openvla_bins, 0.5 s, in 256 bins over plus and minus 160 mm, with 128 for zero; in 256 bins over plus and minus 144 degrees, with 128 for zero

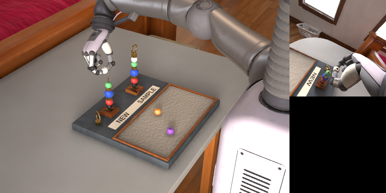R -107 -62 1090, 27 91 31, -68 41 -61, 6, tips 14 25 91, 15 50 92, 6 37 54, -8 35 49. Base. Camera 713, 1 -82 -57

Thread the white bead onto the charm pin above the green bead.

133 135 127 128 128 128 0 128 128 128 128 128 128 128 128 128 128 128 128 128 128 128
